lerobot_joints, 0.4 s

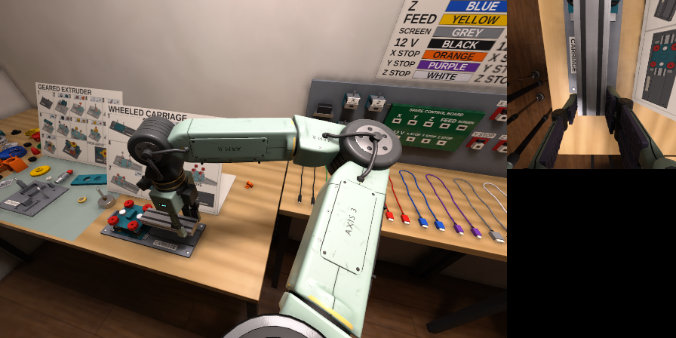R joints 21 106 -76 127 -68 91 18, 480 259 87, 0 0 -100, 100 -1 0, 39. Torso joints 605. Base. Camera 238 21 523, 73 18 -65, 24 -97 0
{"j1.pos": 21.4, "j2.pos": 106.4, "j3.pos": -75.9, "j4.pos": 126.6, "j5.pos": -68.2, "j6.pos": 91.3, "j7.pos": 17.9, "grip.pos": 32, "t1.pos": 604.6, "forward.pos": 0.0, "left.pos": 0.0, "turn_left.pos": 0.0}

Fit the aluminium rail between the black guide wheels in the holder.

{"j1.pos": 21.4, "j2.pos": 104.2, "j3.pos": -80.7, "j4.pos": 128.9, "j5.pos": -73.1, "j6.pos": 88.1, "j7.pos": 18.7, "grip.pos": 23, "t1.pos": 604.7, "forward.pos": 0.0, "left.pos": 0.0, "turn_left.pos": 0.0}
